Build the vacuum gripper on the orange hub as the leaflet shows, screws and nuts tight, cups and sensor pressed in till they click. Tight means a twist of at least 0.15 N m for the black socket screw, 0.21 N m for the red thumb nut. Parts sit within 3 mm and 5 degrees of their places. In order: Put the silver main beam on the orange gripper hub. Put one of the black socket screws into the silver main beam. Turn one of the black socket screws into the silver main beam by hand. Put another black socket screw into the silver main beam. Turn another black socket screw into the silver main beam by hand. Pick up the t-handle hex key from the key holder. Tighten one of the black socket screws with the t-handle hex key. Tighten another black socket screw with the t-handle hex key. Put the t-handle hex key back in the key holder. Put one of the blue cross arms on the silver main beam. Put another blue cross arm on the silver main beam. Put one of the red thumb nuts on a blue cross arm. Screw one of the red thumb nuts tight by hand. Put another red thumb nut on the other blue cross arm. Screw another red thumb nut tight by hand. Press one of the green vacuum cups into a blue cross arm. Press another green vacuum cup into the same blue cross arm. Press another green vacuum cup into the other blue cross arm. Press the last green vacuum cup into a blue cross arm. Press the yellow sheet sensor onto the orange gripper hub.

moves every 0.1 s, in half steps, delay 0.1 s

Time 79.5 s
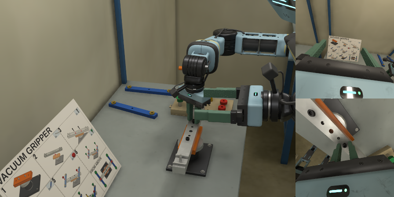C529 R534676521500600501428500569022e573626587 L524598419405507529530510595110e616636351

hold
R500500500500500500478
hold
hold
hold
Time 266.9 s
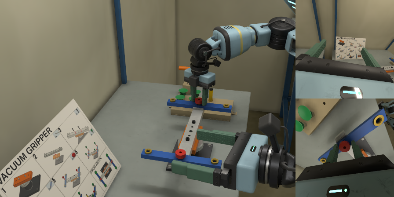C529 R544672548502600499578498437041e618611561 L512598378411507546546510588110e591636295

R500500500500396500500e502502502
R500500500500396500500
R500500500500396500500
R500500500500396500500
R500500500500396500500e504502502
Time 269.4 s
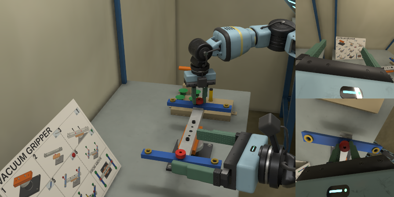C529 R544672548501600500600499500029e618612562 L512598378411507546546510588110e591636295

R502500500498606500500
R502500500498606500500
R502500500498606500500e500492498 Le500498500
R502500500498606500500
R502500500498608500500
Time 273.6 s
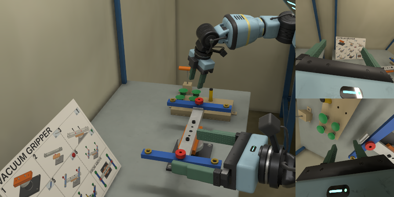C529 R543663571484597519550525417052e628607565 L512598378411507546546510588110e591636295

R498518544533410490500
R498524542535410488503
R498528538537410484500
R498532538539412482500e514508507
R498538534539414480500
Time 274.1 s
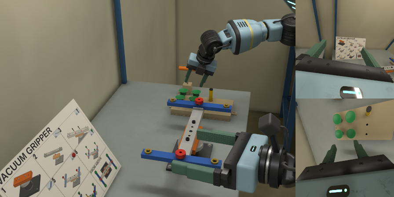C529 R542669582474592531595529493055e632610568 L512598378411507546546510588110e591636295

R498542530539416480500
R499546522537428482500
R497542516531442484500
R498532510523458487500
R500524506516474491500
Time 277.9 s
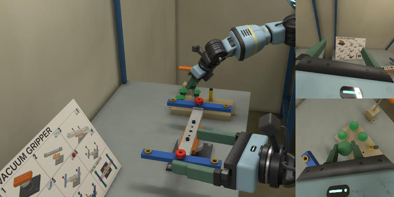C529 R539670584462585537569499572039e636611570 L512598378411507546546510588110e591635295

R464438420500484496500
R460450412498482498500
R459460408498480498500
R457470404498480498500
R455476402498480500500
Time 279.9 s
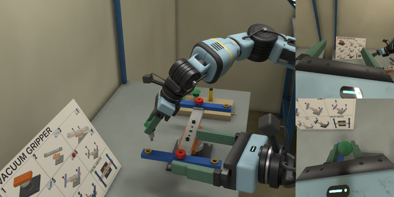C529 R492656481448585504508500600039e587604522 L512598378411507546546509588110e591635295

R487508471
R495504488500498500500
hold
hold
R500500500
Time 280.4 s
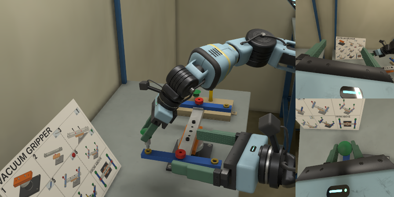C529 R490658476447584503506500600039e584606516 L512598378411507546546510588110e591635295

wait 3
R500502500
R500506500
R500510498
R500512498
R500510500
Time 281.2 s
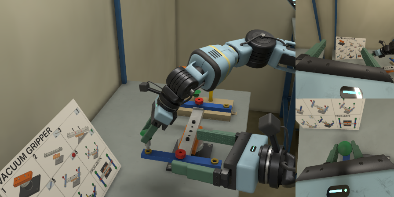C529 R490659476447584503506500600039e584607516 L512598378411507546546510588110e591635295

R500510500
R500510500
R500510500
R500510500
R500510500e496496494
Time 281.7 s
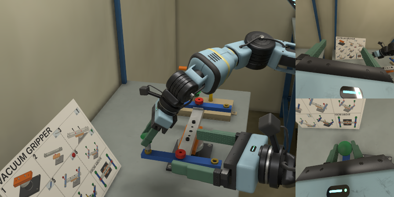C529 R490662476447584503506500600039e583608516 L512598378411507546546510588110e591635295

R500510500e496496494
R500508500e496500496
R500510500e498506500
R500510500
R500514500500500498500
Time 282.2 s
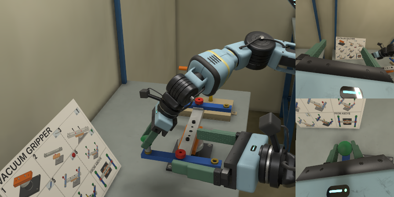C529 R490664476446584503506500600039e583608515 L512597378411507546546510588110e591635295

R500520500
R500524500
R500528500500500498500
R500532500
R500536500
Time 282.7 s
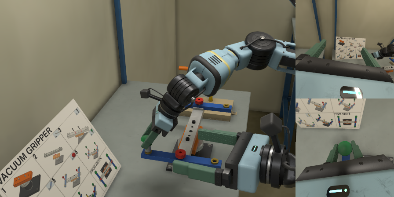C529 R490664476445584503506500600039e583608515 L513597378411507546546510588110e591635295

R500540500
R496502500500500500500
R498502500500500496500 L494502502
hold
hold
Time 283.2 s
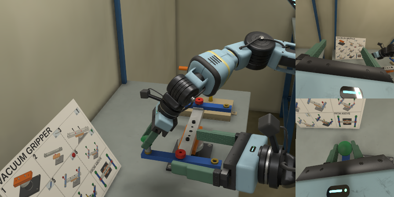C529 R490665476446584503506500600040e583608516 L512598378411507546546510588110e591635295

R498502500500500500500
hold
hold
R498500500500500498500
R498496500
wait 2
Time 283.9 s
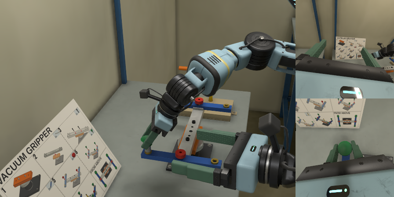C529 R490665476447585503506500600039e583608515 L512598378411507546546510588110e591635295

R500500500
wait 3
R500500500500500500514
R500498500
R498496500
R498496500
hold
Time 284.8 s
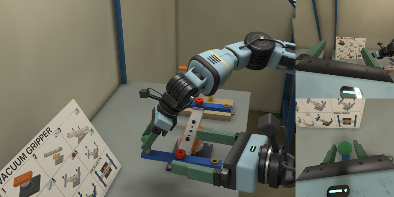C529 R490664476447585503506500600053e583608515 L512598378411507546546510588110e591635295

hold
hold
R500484500
R500458500
R507444522500504500500
R519450557500508498500
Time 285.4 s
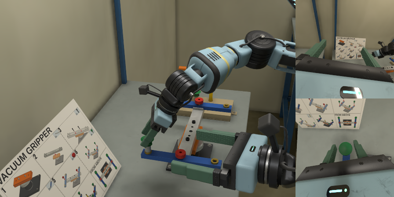C529 R490660476447585503506500600053e584606515 L512598378411507546546509588110e591635295

R528464585498512498500
R531480602498516496500
R533492608500518496500
R533498608500518496500
R535502610498518496500
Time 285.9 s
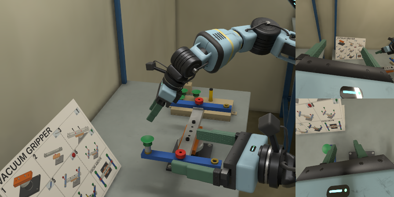C529 R496651495449586508517500599053e592601530 L512598378411507546546510588110e591635295

R535506610498520496500e539494554
R533510610500522498500
R533510608500522498500
R535514608500524498500
R533518608500524498500
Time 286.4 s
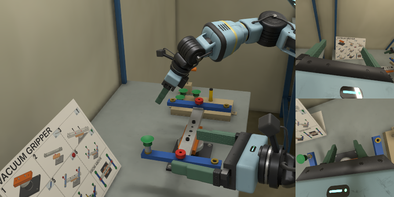C529 R506653528454587518537500593053e603600546 L512598378411507546546509588110e591635295

R533520608500522498500
R533522608500522500500
R533526606502522500500e533510530
R533530604502522500500
R531534602502522500500
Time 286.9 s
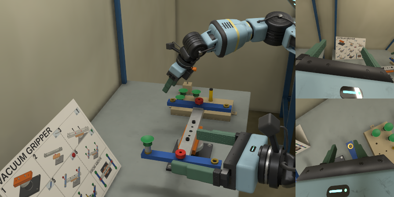C529 R515659557460587527556500583053e613604556 L512598378411507546546510588110e591635295

R533540602502520500500
R531546598502518502500
R527554593502518502500
R524558579502514502500
R517558559502510502500
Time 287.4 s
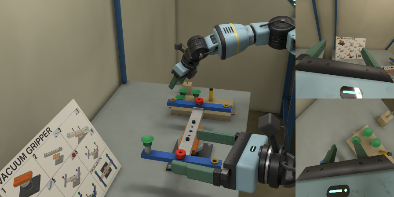C529 R524670584465587535570499571053e619611562 L512598378411507546546510588110e591635295

R512548537502508502500
R507536520
R501520510500504500500
R500508502500502500500
hold
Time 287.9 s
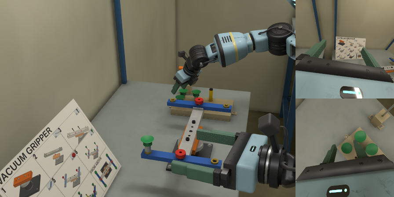C529 R527682594467586539575499566053e620617563 L512598378411507546546510588110e591635295

hold
hold
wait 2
R502520500e498500498
R504538500
R504546500
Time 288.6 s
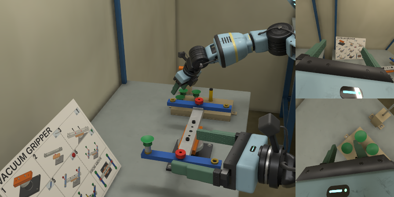C529 R527683594466586539575499566053e619617563 L512598378411507546546510588110e591635295

R502542500
R500530500
R500520500
hold
hold
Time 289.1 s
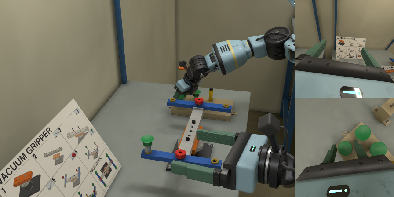C529 R528693594467586539575499566053e618621563 L512598378411507546546510588110e591635295

hold
R500500500498500500460
R500500500498500500460
R500500500500500500460
R500500500500500500490
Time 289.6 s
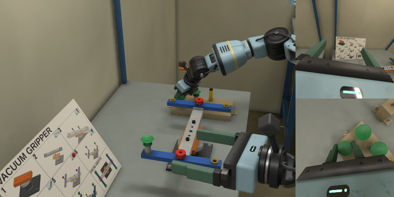C529 R528693594467586538575500566040e618621563 L512598378411507546546510588110e591635295

R500500500500500500490
R500500500500500500490
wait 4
R500476500
R500448498500498500500
R501422490500494498500
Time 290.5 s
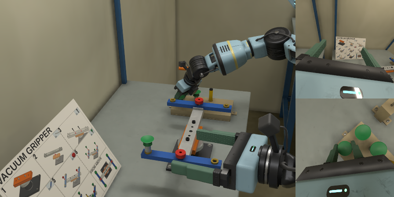C529 R528692594467586538575500566039e619621563 L512598378411507546546510588110e591635295

R503410478500490498500
R504408460498488498500
R505416442498488498500
R508428424498488498500e516458499
R508440412498486498500e512458497
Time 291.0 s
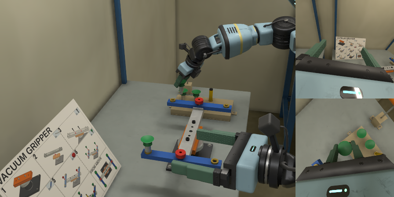C529 R528669586464587535569499573039e624610565 L512598378411507546546510588110e591635295

R509452404498484496500
R509460398498482498500
R509472396498482498500
R511476394498482498500
R509482392498480498500
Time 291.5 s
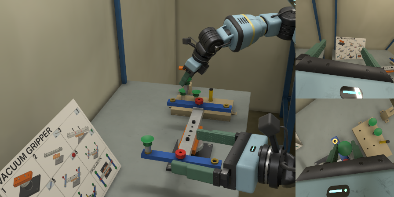C529 R531656560461588528557499582039e626602564 L512598378411507546546510588110e591635295

R509486392498480498500
R509490392498482500500e481476481
R511492392498480500500
R512496390500480500500
R510500390500480500500
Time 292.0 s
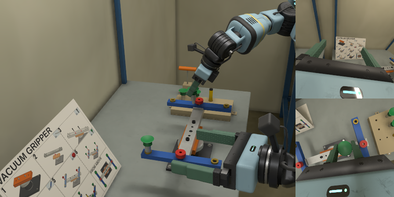C529 R533652530457588520541500591039e622597560 L512598378411507546546510588110e591635295

R509502392500482500500
R511502392498482502500e464484466
R511506392498482502500e462484462
R509506392500482502500e458484456
R509508392500484502500
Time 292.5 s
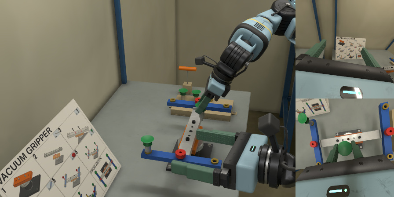C529 R536652500453588512524500597039e612593551 L512598378411507546546510588110e591635295

R509510394500484502500
R511514394500484502500
R511514398500486502500
R508514412500490502500e461494440
R508514428500492502500
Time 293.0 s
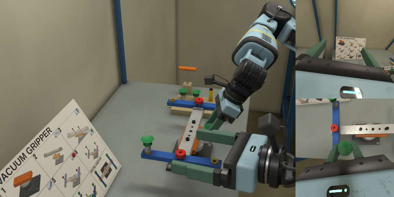C529 R539655472450587505510500600039e599591536 L512598378411507546546510588110e591635295

R506510452
R504508470500496500500
R501504486
hold
hold
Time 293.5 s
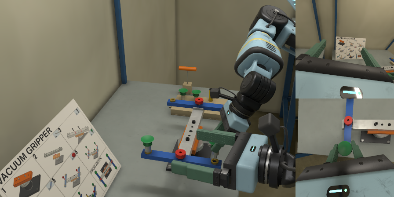C529 R540658459449586503505500600039e594591527 L512598378411507546546510588110e591635295

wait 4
R500502502
R498506502500500502500
R498510500500500504500
R500512500
R500510500
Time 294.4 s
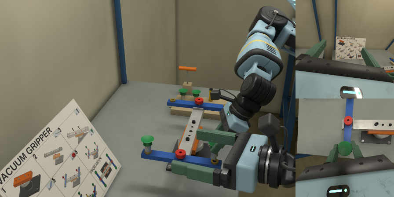C529 R539659460448585503505500600039e594591527 L512598378411507546546510588110e591635295

R500510500
R500510500
R500510500
R500510500
R500510500
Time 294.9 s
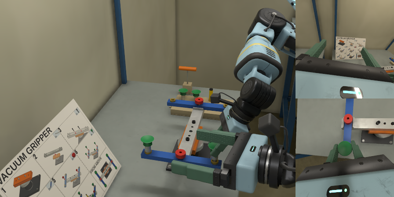C529 R539662460448585503505500600039e593593527 L512598378411507546546510588110e591635295

R500510500
R500510500
R500512500
R500512500
R500518500
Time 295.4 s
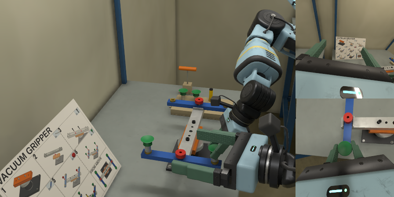C529 R539664460447585503505500600039e593594527 L512598378411507546546510588110e591635295

R500522500
R500526500 L498502500
R500530502
R502534502500500496500
R500502500500500498500
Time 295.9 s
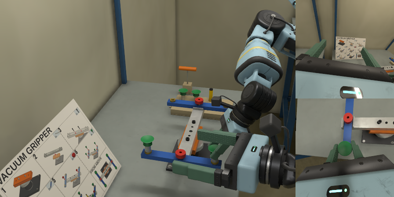C529 R539664460446584503506500600040e592595527 L513598378411507546546510588110e591635295

R500502500500500496500
hold
hold
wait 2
R502498500500500498500
R502494500
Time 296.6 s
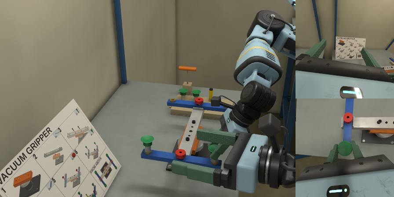C529 R539664460447585503506500600039e592595527 L512598378411507546546510588110e591635295

hold
hold
R502500500
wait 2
L500502500
R500500500
hold
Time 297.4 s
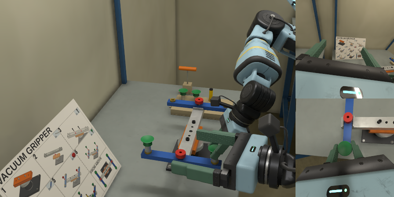C529 R539664460448585503506500600039e592595527 L512598378411507546546510588110e591635295

hold
hold
R500500500500500500514
R500498500
R500494500
hold
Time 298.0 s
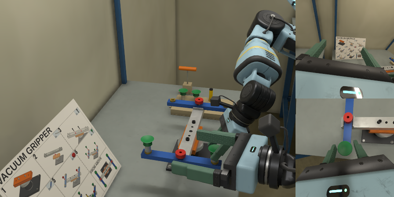C529 R539664459448585503505500600053e592595527 L512598378411507546546510588110e591635295

R500498502
hold
hold
R500484500
R500460500
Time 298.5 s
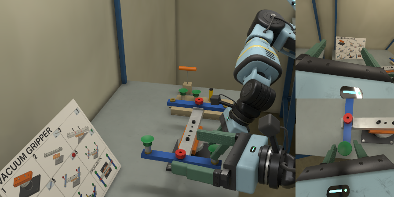C529 R539663460448585503506500600053e593594527 L512598378411507546546510588110e591635295

R501446520500502500500
R503448554500506498500
R504462584500508498500
R503478600500508500500
R505492606500508500500e558506573
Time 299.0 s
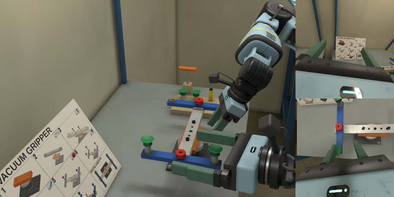C529 R540651473449586505510500600053e600590536 L512598378411507546546510588110e591636295

R505498608500510498500e561506567
R504502610500510498500
R504506610500512500500
R504510610500512500500
R503510608502512500500
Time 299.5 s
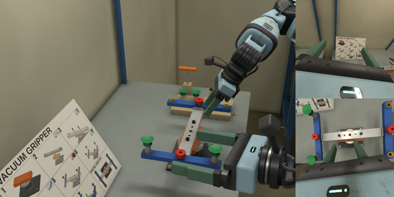C529 R542652503450586510519500598053e617594554 L512598378411507546546510588110e591636295

R503512608502514498500e554520539
R505514608500514500500e554522535
R505514608500514500500e552526533
R504518610500514500500e549522526
R503520608502514500500e543522522
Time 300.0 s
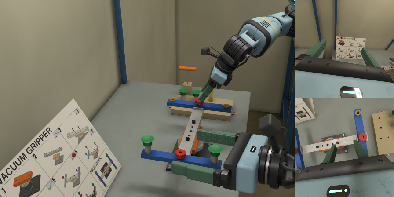C529 R543655533452586516531500595053e632601566 L512598378411507546546510588110e591635295

R503518608502512502500
R503522606500512500500
R505524608500514500500
R505526606502512502500
R505528606502512502500e524520509
